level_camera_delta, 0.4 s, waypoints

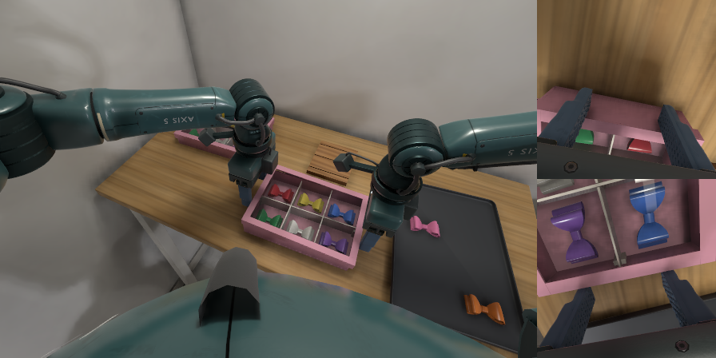R 194 446 250, 1 100 -1, 39 1 92, 68. L -29 443 348, -1 100 0, 39 0 92, 68. Base. Head -6 50. Camera 489, 0 77 64, 100 0 0

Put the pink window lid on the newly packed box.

R499467502501500501500 L502469499499501500500 B500500500
